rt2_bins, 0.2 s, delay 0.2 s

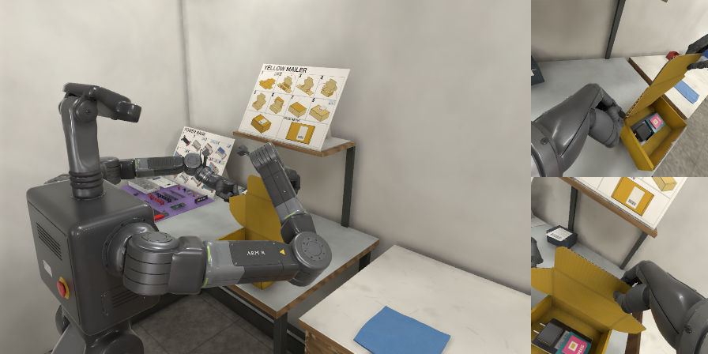R 561 -51 254, 17 23 -96, 98 9 20, 0, tips 17 45 121, 19 57 124, 3 55 124, -13 53 122, -28 54 109. L 546 160 158, -31 -74 -60, -95 30 13, 0, tips 21 -44 80, 17 -51 126, 6 -43 75, -10 -40 66, -22 -39 60. Base. Camera -276 -806 720, 67 66 -34, 70 -72 0

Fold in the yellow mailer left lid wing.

0 128 128 128 128 128 128 254 128 128 128 128 128 128 128 128 128 128 128 128 128 128 128 120 120 128 133 137 152 255 128 128 128 128 129 128 128 128 128 128 128 128 128 128 128 128 128 128
